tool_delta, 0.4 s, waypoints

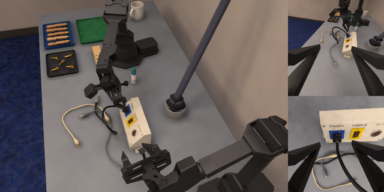R -84 904 816, 27 96 8, 29 0 -96, 66. L -19 787 496, -42 42 81, 89 1 46, 66. Camera 1034, 1 73 68, 100 -1 0

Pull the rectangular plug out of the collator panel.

R497503506500499499500 L500500500
